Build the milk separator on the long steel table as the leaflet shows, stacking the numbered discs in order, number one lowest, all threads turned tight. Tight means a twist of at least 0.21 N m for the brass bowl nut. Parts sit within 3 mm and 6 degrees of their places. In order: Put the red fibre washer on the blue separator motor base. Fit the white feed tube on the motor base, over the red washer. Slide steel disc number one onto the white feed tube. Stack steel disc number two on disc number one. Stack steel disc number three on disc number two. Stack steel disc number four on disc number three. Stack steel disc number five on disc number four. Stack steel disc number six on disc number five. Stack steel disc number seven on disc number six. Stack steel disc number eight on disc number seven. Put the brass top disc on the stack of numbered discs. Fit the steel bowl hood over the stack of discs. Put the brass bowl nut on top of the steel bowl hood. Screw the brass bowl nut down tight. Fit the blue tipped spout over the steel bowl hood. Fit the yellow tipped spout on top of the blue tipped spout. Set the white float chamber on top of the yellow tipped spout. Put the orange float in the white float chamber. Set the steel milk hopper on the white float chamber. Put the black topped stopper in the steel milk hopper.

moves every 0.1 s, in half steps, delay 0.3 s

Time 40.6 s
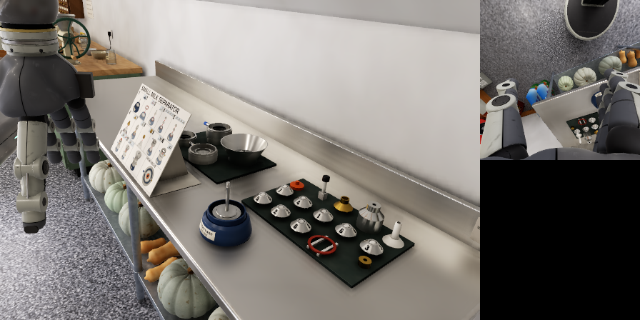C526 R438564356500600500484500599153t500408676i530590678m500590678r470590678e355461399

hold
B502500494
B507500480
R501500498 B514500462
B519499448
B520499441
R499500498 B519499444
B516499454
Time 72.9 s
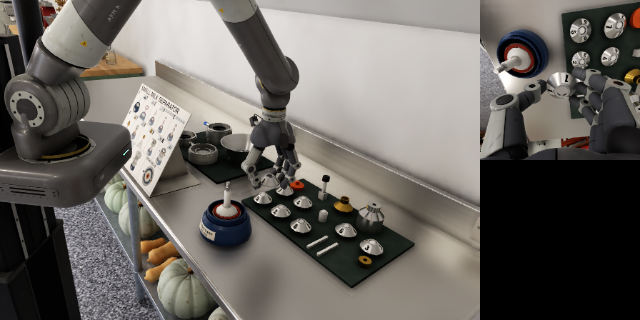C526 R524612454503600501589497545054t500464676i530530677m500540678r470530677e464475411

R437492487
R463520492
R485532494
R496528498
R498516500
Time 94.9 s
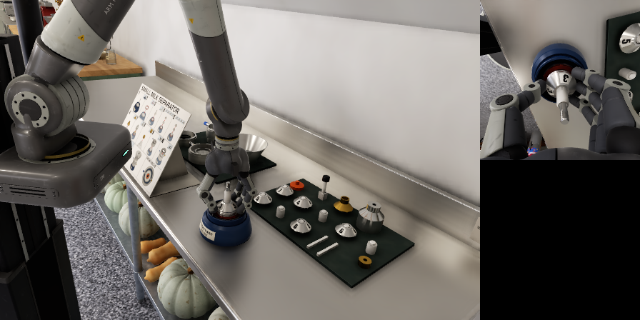C526 R499631449503600502593496537054t500463676i530529677m500540679r470530677e463474416

R500466500t500494500m500503500r500510501
R500438500i500509501m500499500
R502416502m500497499
R509408509500498500500r500502500
R529418529500492500500e461482490
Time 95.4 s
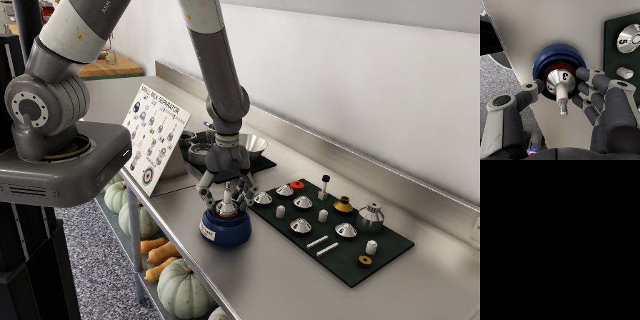C526 R499627449504600502593496537067t500457676i530539677m500546679r470539677e460472415

R547444550500488502500e506502497
R561484563500486502500
R569520570500484502500
R571538568500482502500
R572544560500484500500
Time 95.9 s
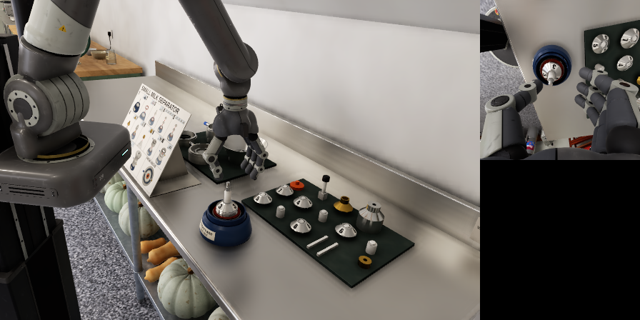C526 R505606455504600502591495542065t500455676i530543678m500543678r470543678e447465412

R575546553500484498500
R579546545500482498500
R586546538500484498500
R589546530500484498500
R588544524500484498500
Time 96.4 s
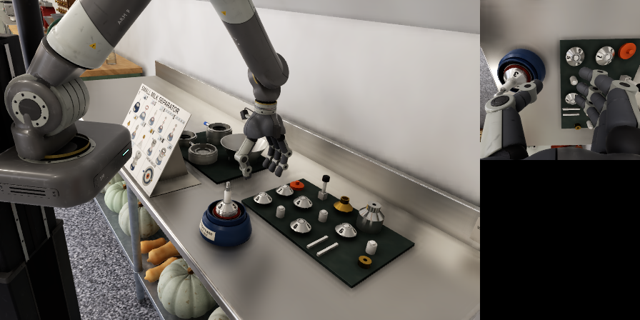C526 R522614471502600502584497554065t500455676i530543678m500543678r470543678e471480418

R587542518500484498500
R577536515500486498500
R567532512500490498500
R551530508500492498500
R534528506500494498500
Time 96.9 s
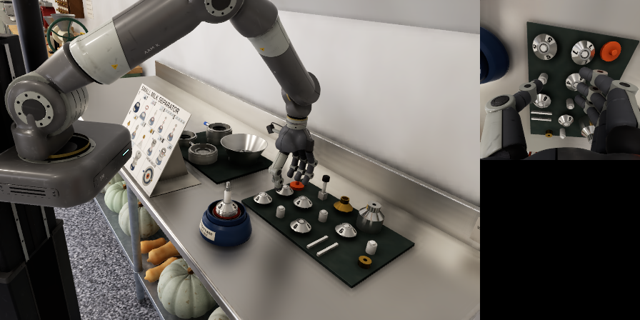C526 R548627480501600501573498568065t500455676i530543678m500543678r470544678e488500425

R518522502e512526499
R506516501
hold
hold
hold
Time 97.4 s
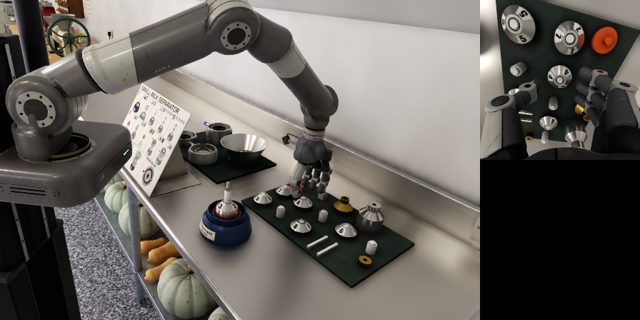C526 R560635483501600501568499573065t500455676i530543678m500543678r470544678e495513428

hold
hold
R500518500500498500500
R500536500
R500538500
R500528502
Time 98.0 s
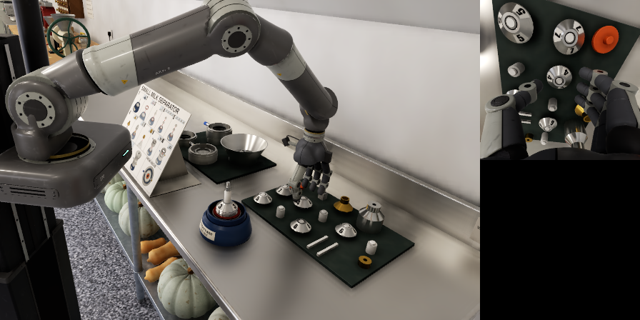C526 R560636483502600501569498573065t500455676i530543678m500543678r470544678e496514428

R498522502
R498516500
hold
R500502500
R500500500
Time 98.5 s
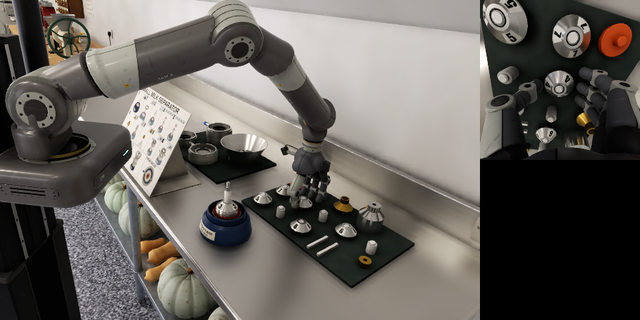C526 R560644483502600501568498573065t500455676i530543678m500543678r470544678e498519429

hold
Rt500504500i500496500m500496500r500496500
Rt500512500i500488500m500488500r500488500
Ri500488500r500488500
Rt500512500i500487500m500488500r500488500
Rt500501500i500493500m500499500
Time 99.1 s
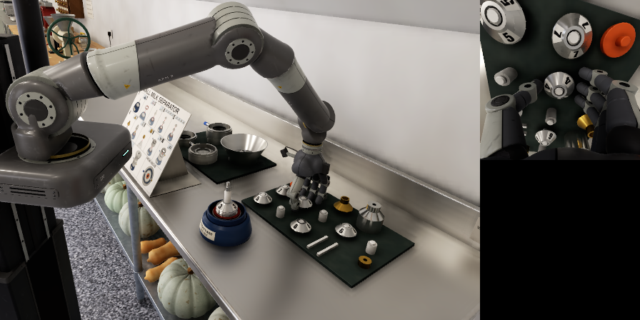C526 R560646483502600501568498573063t500456676i530542678m500542678r470542678e498520429

Rt500503499i500501499m500497499r500501500
Rt500506498i500502499m500495498r500502499
Rt500509497i500501499m500494498r500501499
R500494500t500509498m500494499
R500468500i500498500m500493499r500499500
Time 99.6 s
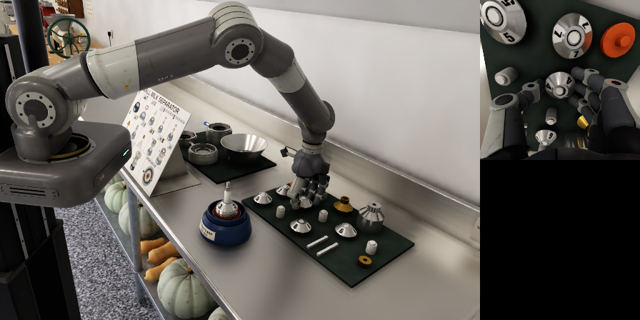C526 R560645483502600501568498573055t500461676i530530678m500539679r470530678e498519429

R494438497m500492499r500499500
R466430480m500491499
R440436465r500499500
R424444457
R421448455
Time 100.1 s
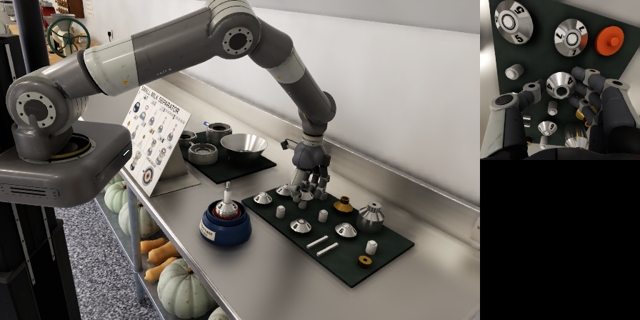C526 R559637482502600501568498573054t500463676i530529677m500540678r470530677e496515428

R419452453e447428456
R419452455e442432457
R419452453
R419452453
R417452454
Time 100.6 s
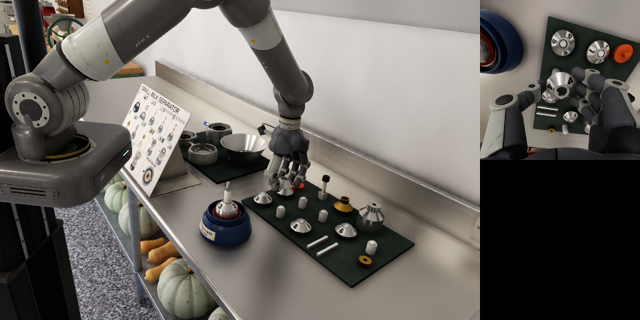C526 R538622470503600502568497573054t500463676i530529678m500540679r470529677e483492417

R419452455
R421452455
R424454457
R430468462m500489498
R441484467
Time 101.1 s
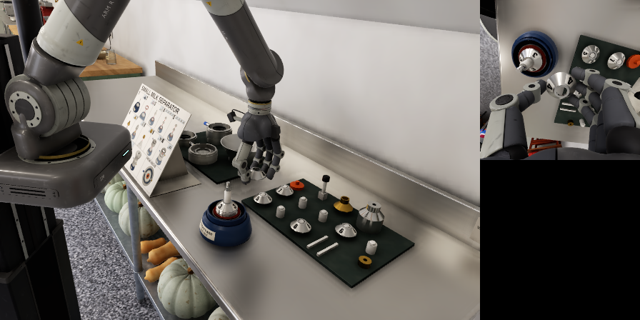C526 R515609457503600502568497573054t500463676i530529678m500540679r470529677e462474409

R462508478
R479528488
R492530495
R498520500
R500508500
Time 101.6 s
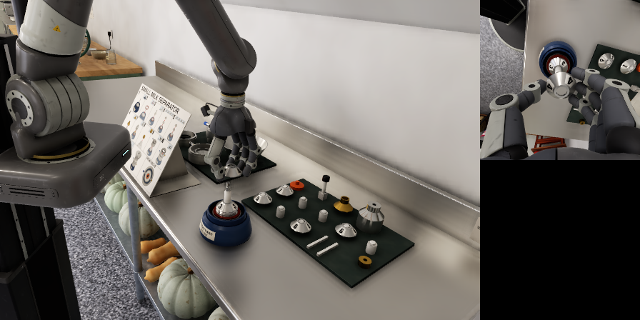C526 R500604449503600501568497573054t500463676i530529678m500540679r470529677e443464408

R500502500
hold
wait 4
R498504500502500498500
R498510498504500498500
R498528498
